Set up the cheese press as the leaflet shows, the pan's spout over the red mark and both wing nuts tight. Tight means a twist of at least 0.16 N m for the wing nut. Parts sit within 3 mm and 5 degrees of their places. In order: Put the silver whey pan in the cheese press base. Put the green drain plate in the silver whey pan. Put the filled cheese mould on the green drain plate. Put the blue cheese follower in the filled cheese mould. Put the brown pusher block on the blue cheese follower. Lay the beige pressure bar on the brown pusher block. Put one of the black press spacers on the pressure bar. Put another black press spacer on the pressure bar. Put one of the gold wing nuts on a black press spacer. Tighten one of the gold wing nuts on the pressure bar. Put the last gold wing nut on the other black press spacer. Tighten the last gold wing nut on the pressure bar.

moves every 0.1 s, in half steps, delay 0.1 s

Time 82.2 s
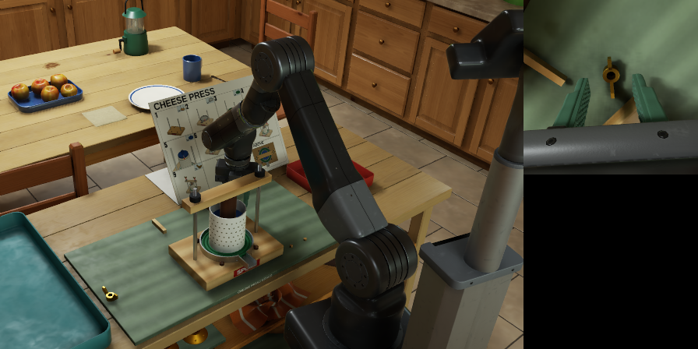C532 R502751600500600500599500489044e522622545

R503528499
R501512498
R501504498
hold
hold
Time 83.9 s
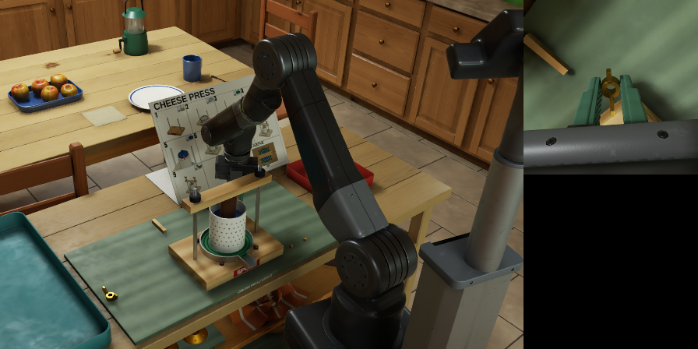C532 R501739599500600500599500511019e526614538

R500400481500434500500
R503408478500432500500
R508414475498432499500
R511416472498432499500
R513420471500430500500
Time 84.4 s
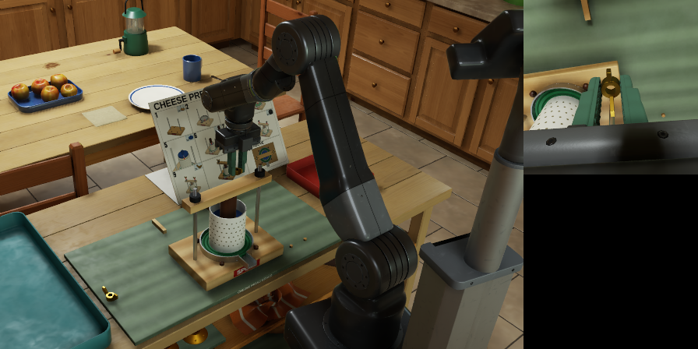C532 R502714593500600500574500568019e535601525

R516424467500430500500
R519428466500432500500
R521432465500432500500
R525436462500432500500
R527440460500432500500
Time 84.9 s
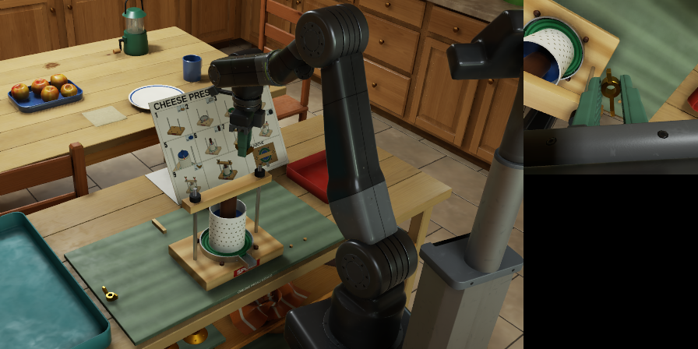C532 R507695584499600500517500598019e545591511

R530448459500432500500
R530460457500432500500
R531470455501434498500
R527480460501444498500
R523490467500458500500
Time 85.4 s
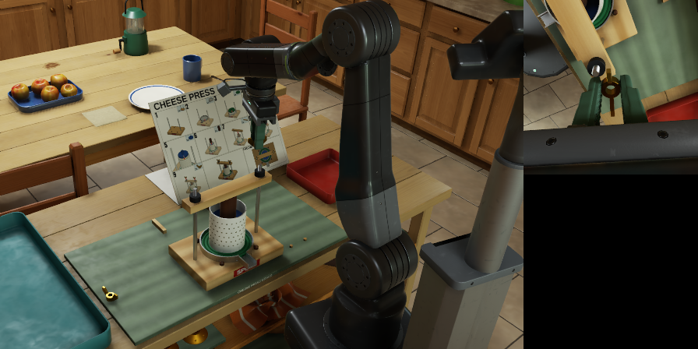C532 R514685572500600501458500591019e554586499

R514498481498478499500
hold
hold
hold
R501516498
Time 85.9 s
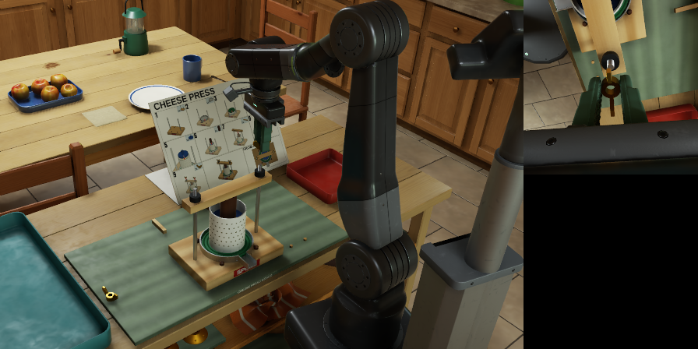C532 R516685570500600500450500586019e556585497

R501536498
R501544498
R501538498
R503528499
R503518499
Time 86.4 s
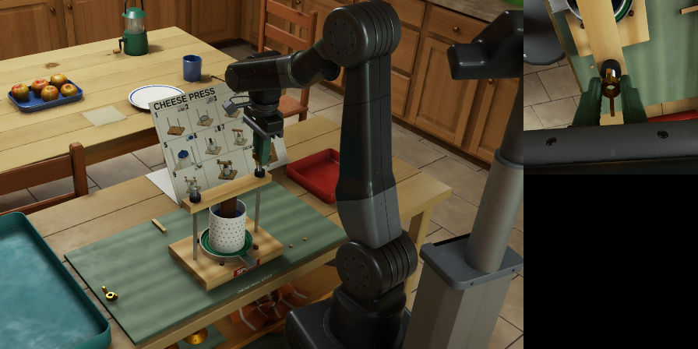C532 R516695570500600500450501586019e552587501

R501514498
R501512498
R501512498
R502512501
hold
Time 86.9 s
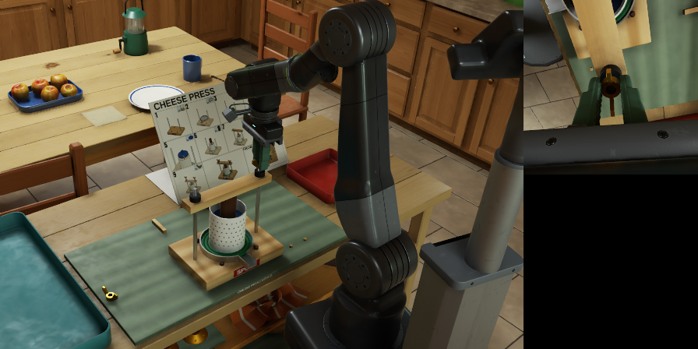C532 R516699570500600500450501586019e551587503

R503502499
hold
hold
R503502499500548500500
R501502498500596500500
R501502498500614500500
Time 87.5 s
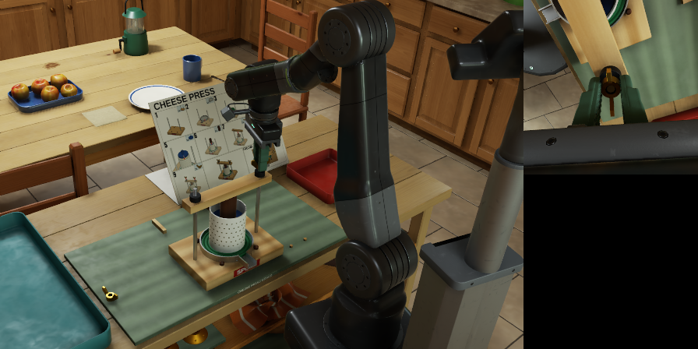C532 R516699570500600500482500598019e551587503

R501502498500616500500
R503502499500616500500
R503502499500616500500
R503502499500616500500
R503502499500618500500
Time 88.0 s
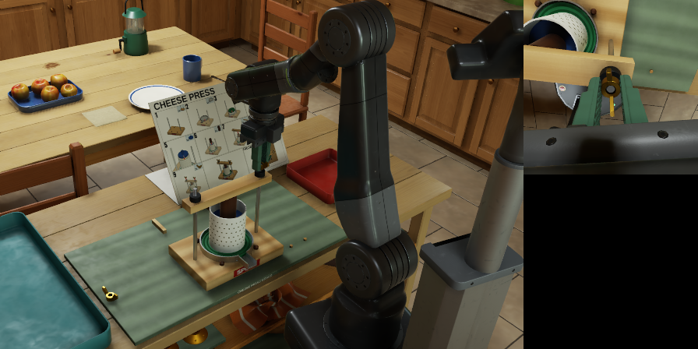C532 R516699570500600500578500563019e551587503

R501502498500618500500
R501502498500616500500
R501502498500616500500
R501502498500616500500
R501502496500616500500
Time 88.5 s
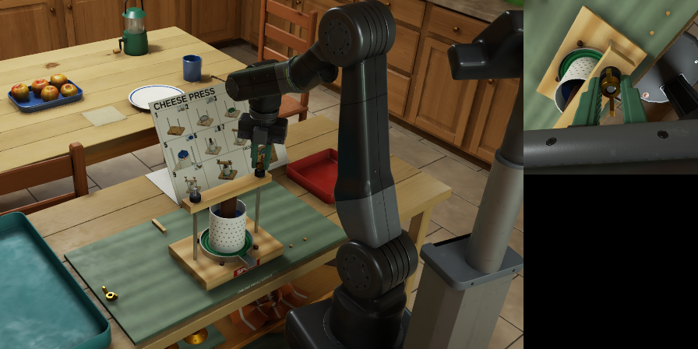C532 R516699570500600500592500461019e551587503

R501502496500618500500
R501502496500618500500
R501502498500616500500
R501502498500616500500
R499502497500616500500
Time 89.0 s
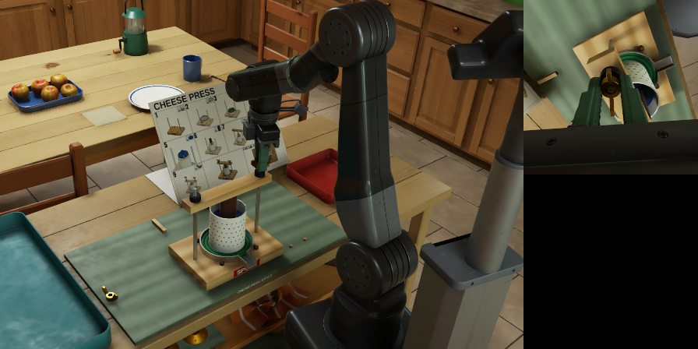C532 R516699570500600500509500400019e551587502

R499502497500616500500
R499502497499610502537
R501502498499570502500
R501502498500526500500
hold
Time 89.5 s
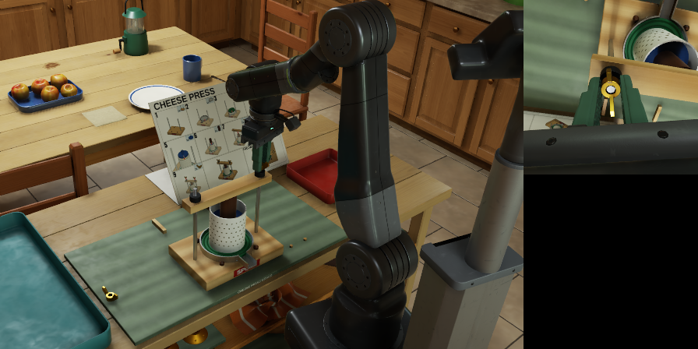C532 R516699570500600500440500420040e551587502

hold
hold
R501498498500492500500
R500498500500450500500
R500498500500406500500
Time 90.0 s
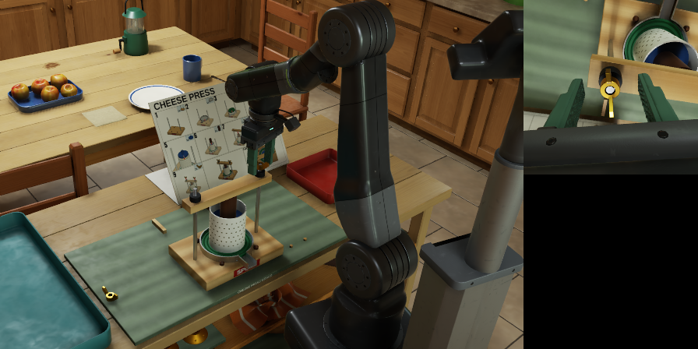C532 R516699570500600500453500412056e551587502

R501500498500386500500
R501498498500380500500
R503498499500380500500
R503498499500380500500
R501498498500380500500
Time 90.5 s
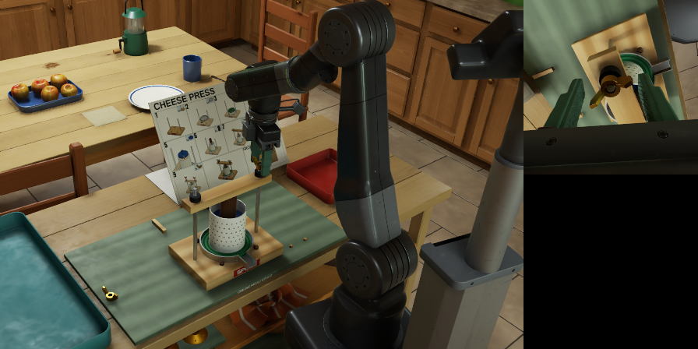C532 R516699570500600500557500418056e551587502

R501498498500382500500
R500498500500382500500
R502500501500380500500
R503500499500380500500
R503498499500380500500
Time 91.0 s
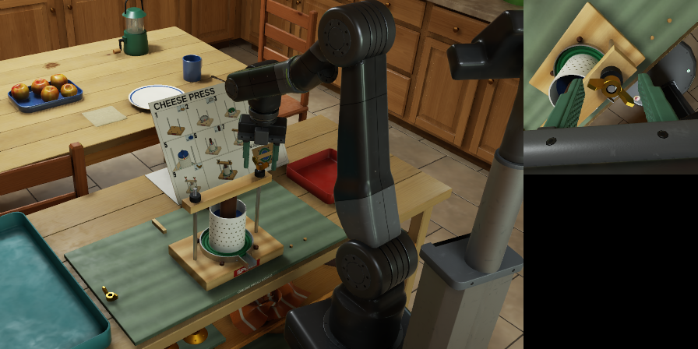C532 R516699570500600500599500516056e551587502

R501498498500380500500
R501498498500380500500
R501498498500382500500
R503498499500382500500
R503498499500380500500
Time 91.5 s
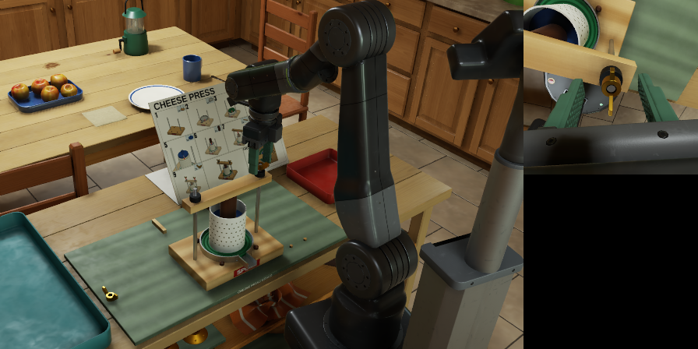C532 R516699570500600500529500596056e551587502

R501498498502380501500
R500498500502380501500
R501498498500380500500
R503500499500380500500
R503500499500382500500
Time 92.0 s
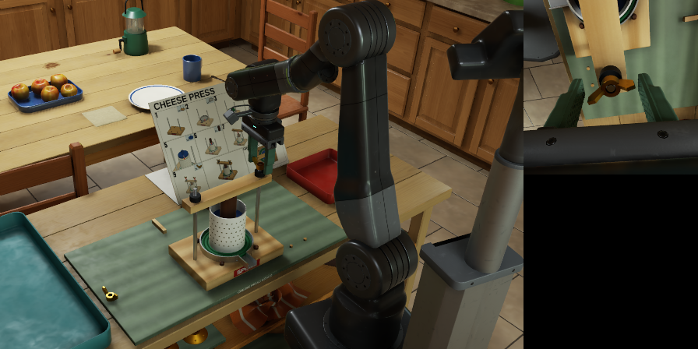C532 R516698570500600500426500567056e551587502

R501498498502382501500
R501498498502380501500
R501498498500380500500
R502498501500388500460
R502498501500430500460
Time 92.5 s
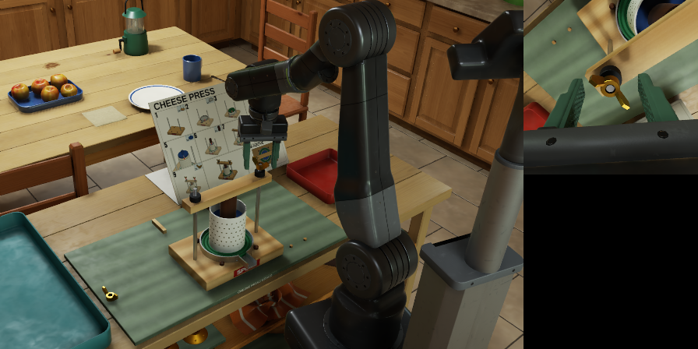C532 R516698570500600500406500465056e551587502

R501498498500476500460
R501500498
R501500498500500500461
hold
hold
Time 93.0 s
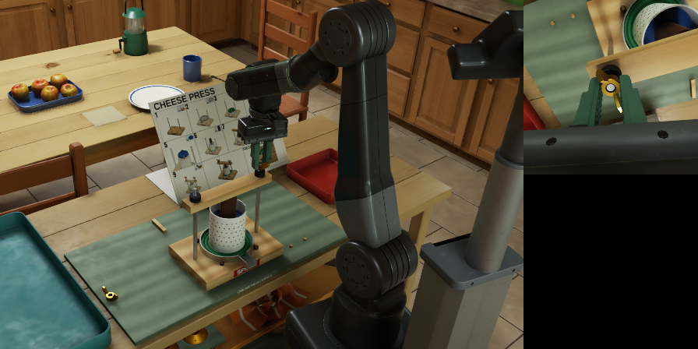C532 R516698570500600500411500455018e551587502

hold
R501500498500550500500
R501500498500600500500
R501500498500618500500
R501500498500618500500
R501500498500620500500
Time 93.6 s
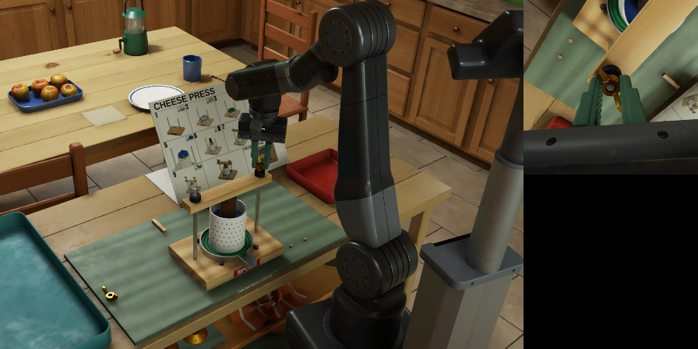C532 R516698570500600500406500533018e551587502

R501500498500620500500
R501500498500620500500
R501500498500620500500
R501500498500620500500
R501500498500620500500
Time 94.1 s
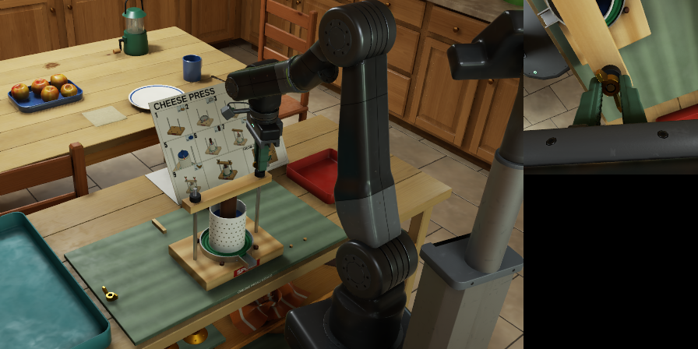C532 R516698570500600500489500599018e551587502

R501500498500620500500
R501500498500618500500
R501500498500618500500
R501500498500620500500
R501500498500620500500
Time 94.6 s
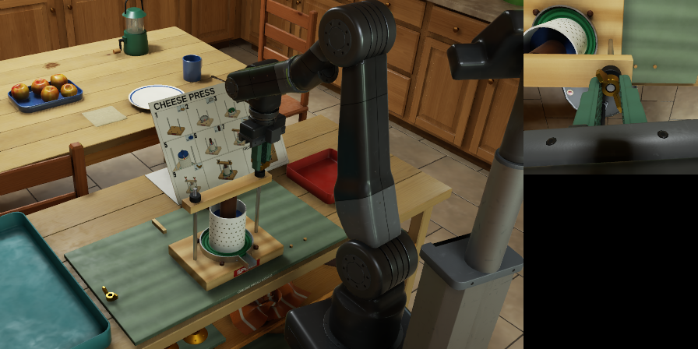C532 R516698570500600500585500553018e551587502

R501500498500620500500
R501500498500620500500
R501500498500620500500
R501500498500620500500
R501500498500620500500
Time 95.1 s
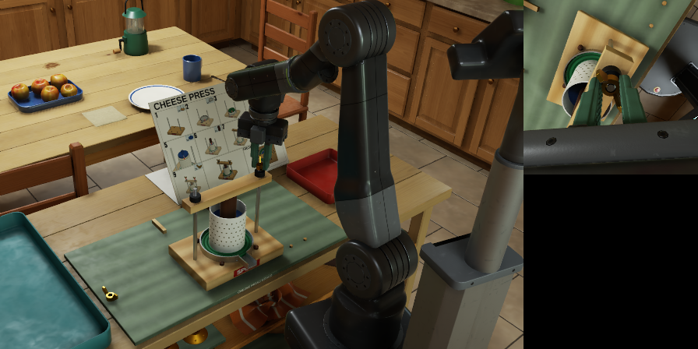C532 R516699570500600500585500447018e551587502

R501500498500620500500
R501500498500620500500
R501500498500620500500
R501500498500618500500
R501500498500618500500
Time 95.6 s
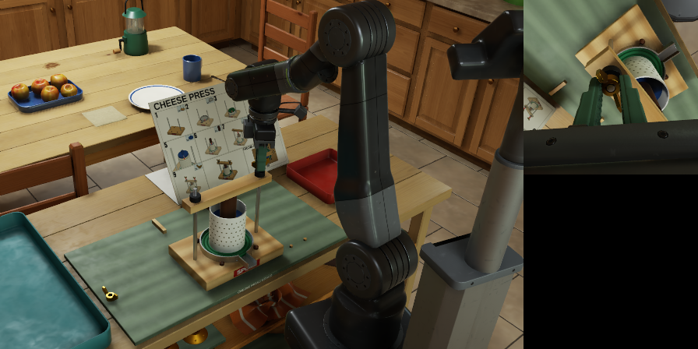C532 R516699570500600500489500401018e551587502

R501500498500612500538
R501500498500570500500
R501500498500526500500
hold
hold
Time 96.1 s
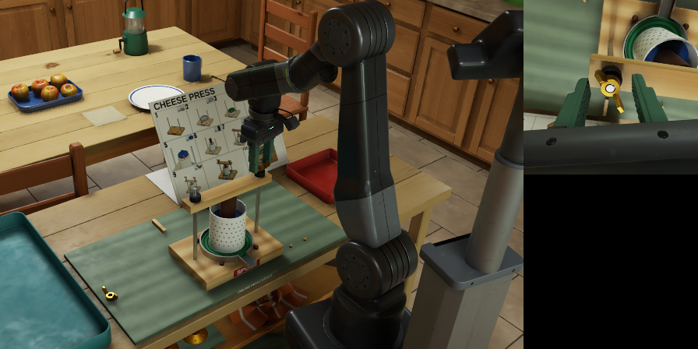C532 R516699570500600500439500421056e551587503

hold
R503498499500492500500
R503498499500450500500
R501498498502406501500
R501500498500386500500
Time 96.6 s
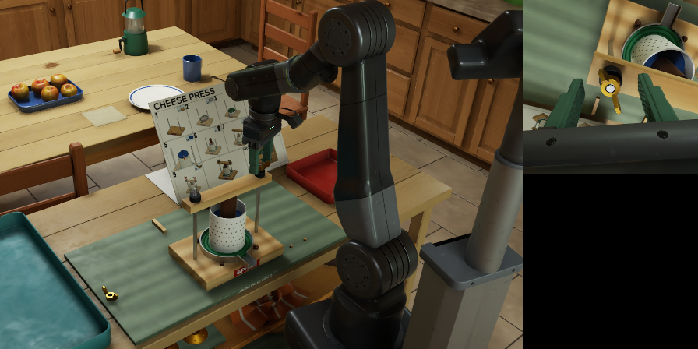C532 R516699570500600500471500404056e551587502

R501500498500384500500
R502498501500382500500
R503498499500382500500
R501498498500382500500
R501500498500382500500
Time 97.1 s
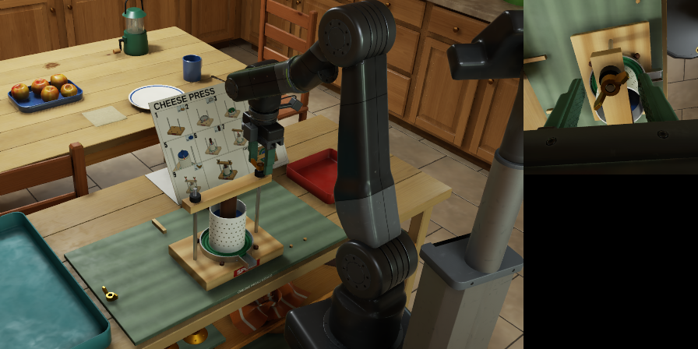C532 R516699570500600500573500431056e551587502

R500500500500382500500
R503500499500384500500
R503498499500384500500
R501498498500382500500
R501498498500382500500
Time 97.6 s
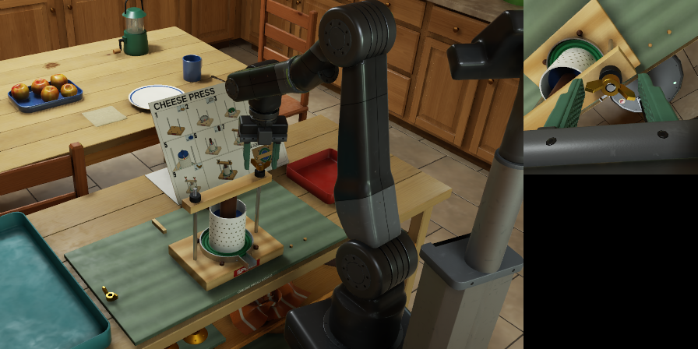C532 R516699570500600500594500534056e551587502

R501500498500382500500
R502500501500382500500
R502500501500382500500
R501498498500382500500
R501498498500390500460
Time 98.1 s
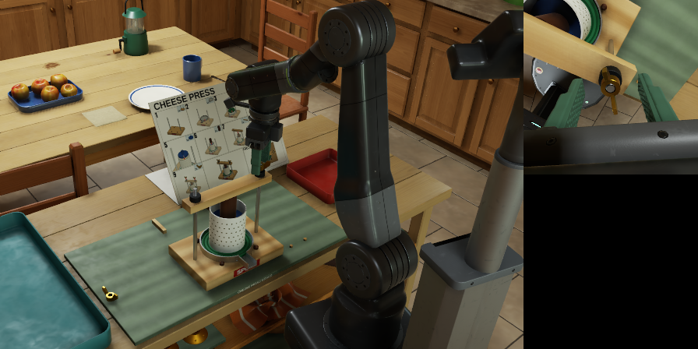C532 R516699570500600500512500599056e551587503

R501498498502432501460
R503500499502476501460
hold
R501498498500500500460
R501498498500500500470
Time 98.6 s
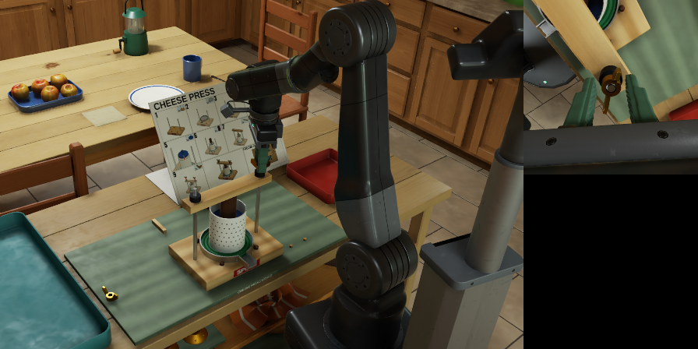C532 R516699570500600500481500598018e551587502

hold
hold
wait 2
R501498498500550500500
R501498498500598500500
R501498498500616500500
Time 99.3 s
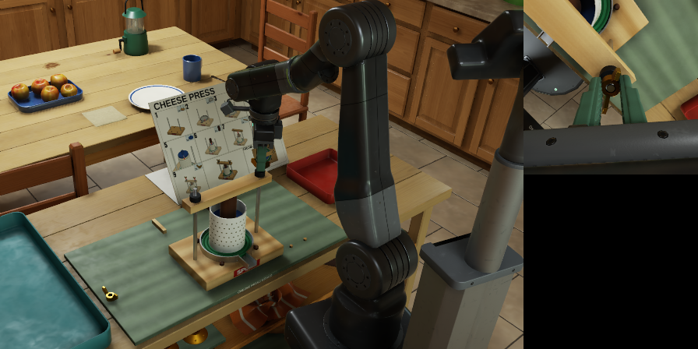C532 R516699570500600500517500599018e551587502

R501498498500618500500
R501498498500618500500
R501498498500618500500
R501498498499618502500
R501498498499618502500
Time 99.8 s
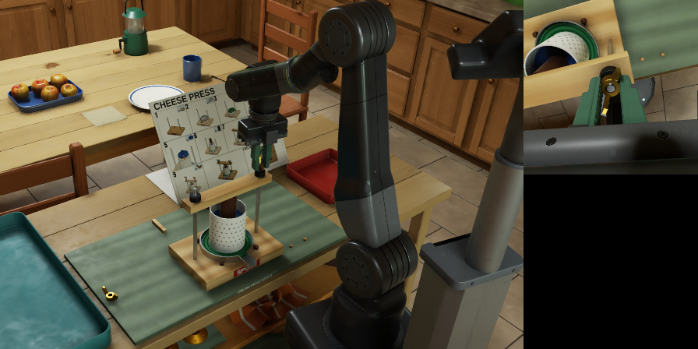C532 R516699570500600500596500529018e551587502

R501498498500618500500
R501498498500618500500
R501498498499618502500
R501498498499618502500
R501498498500618500500
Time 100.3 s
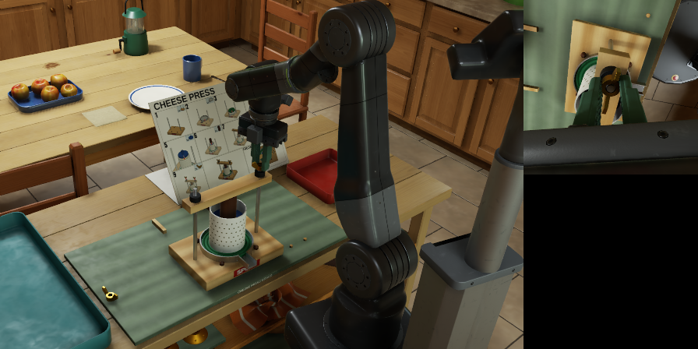C532 R516699570500600500569500428018e551587502

R501498498500618500500
R501498498499618502500
R501498498500618500500
R501498498500618500500
R501498498500610500538
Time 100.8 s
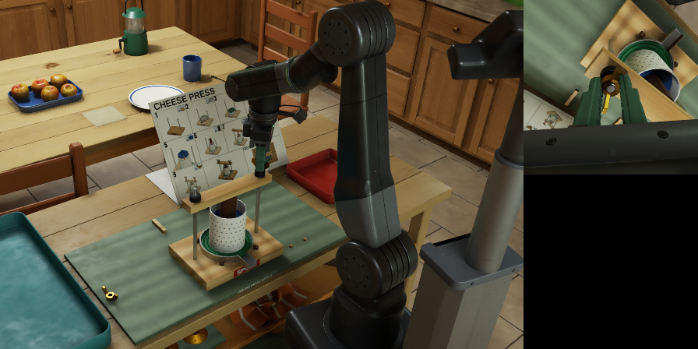C532 R516699570500600500466500406018e551587503

R501498498500568500500
R501498498500524500500
hold
hold
hold
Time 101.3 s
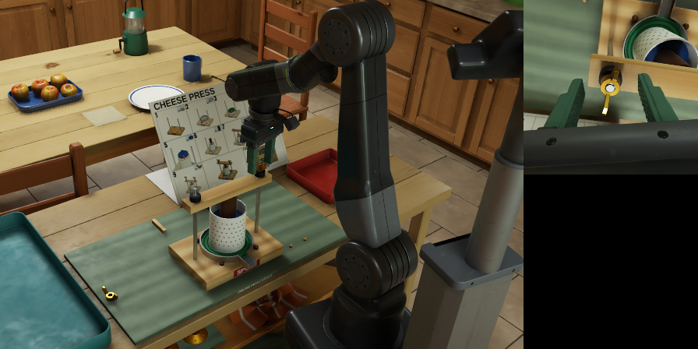C532 R516699570500600500440500420056e551587503

R501500498500492500500
R501500498500450500500
R503500499500406500500
R502498501500384500500
R502498501500380500500
R501500498499380502500
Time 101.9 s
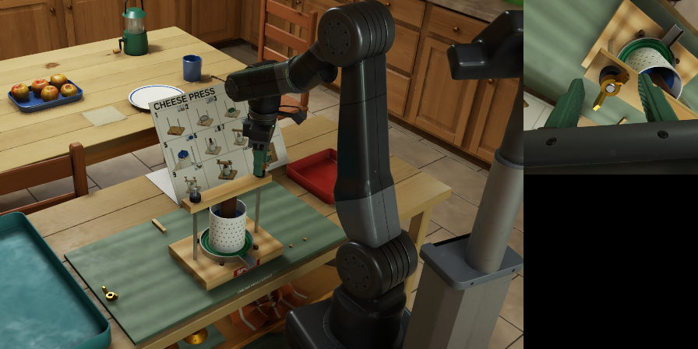C532 R516699570500600500505500400056e551587503

R501500498499382502500
R503498499500382500500
R503498499502380501500
R501498498500380500500
R501500498500380500500
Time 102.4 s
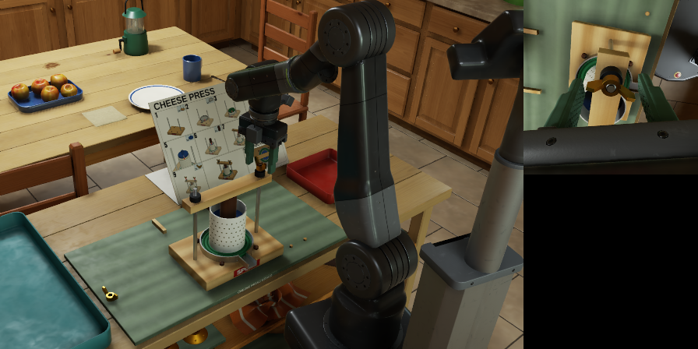C532 R516699570500600500592500461056e551587502

R501500498500380500500
R503498499500382500500
R503498499500382500500
R500500500500380500500
R500500500500380500500
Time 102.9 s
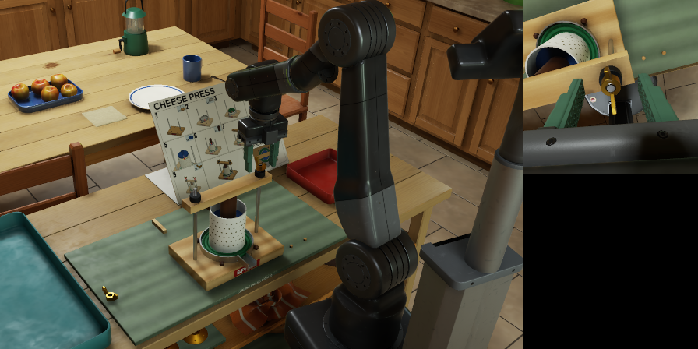C532 R516699570500600500575500566056e551587503

R501498498500380500500
R503498499502380501500
R503500499502380501500
R501500498500382500500
R501498498500382500500
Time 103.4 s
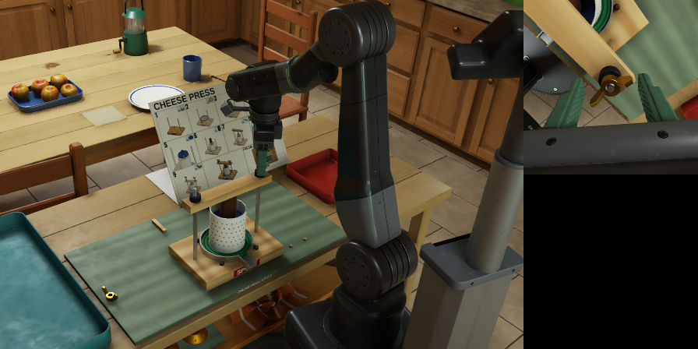C532 R516699570500600500473500596056e551587503

R501498498500380500500
R503498499500380500500
R501500498500380500500
R501500498502380501500
R501500498502380501500
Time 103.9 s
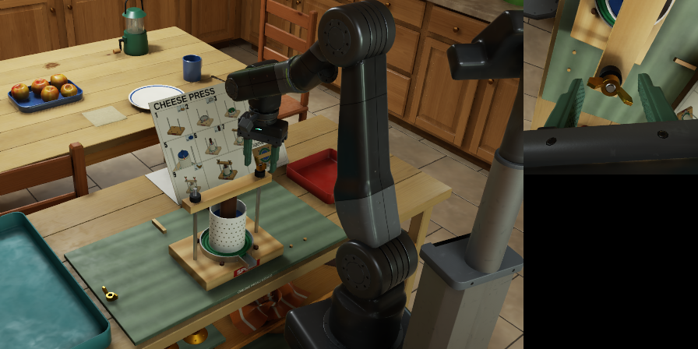C532 R516699570500600500402500518056e551587502

R503498499500390500460
R502498501500432500460
R502498501500474500460
hold
R501500498500500500460
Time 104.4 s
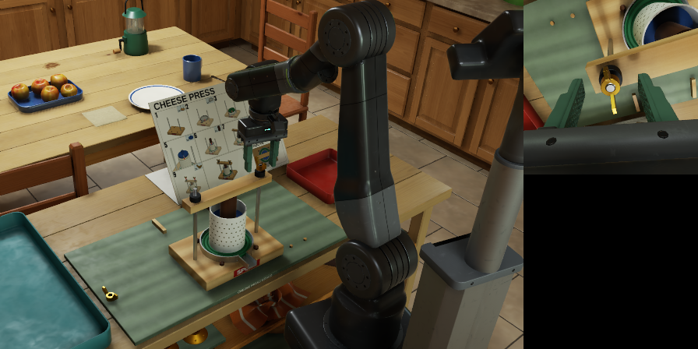C532 R516699570500600500411500454037e551587502

R501500498500502500474
hold
hold
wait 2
R501500498500550500500
R501500498500600500500
